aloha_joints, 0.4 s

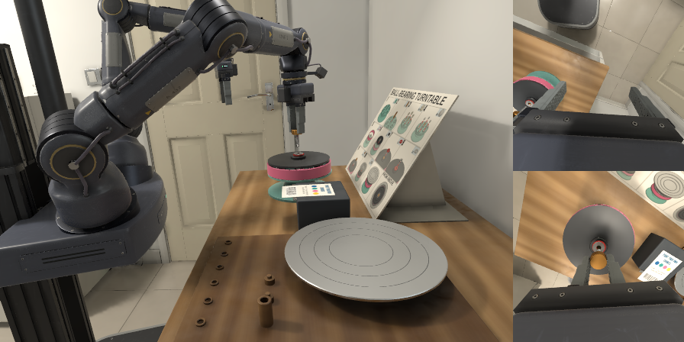R joints -11 59 38 57 -47 87 -151, 562 17 185, 0 0 -100, 29 -96 0, 28. L joints -16 7 -12 98 -19 78 8, 402 264 267, 0 0 -100, 0 100 0, 110. Torso joints 466. Base. Camera 282 -843 329, 17 95 -28, 98 -20 -8
[-0.284, 0.116, -0.218, 1.705, -0.332, 1.360, 0.143, 1.00, -0.198, 1.023, 0.655, 0.995, -0.825, 1.526, -2.634, 0.25, 0.466, 0.000, 0.000, 0.000]

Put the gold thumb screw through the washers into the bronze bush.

[-0.284, 0.116, -0.218, 1.705, -0.332, 1.360, 0.143, 1.00, -0.188, 1.027, 0.651, 1.015, -0.829, 1.504, -2.628, 0.00, 0.466, 0.000, 0.000, 0.000]
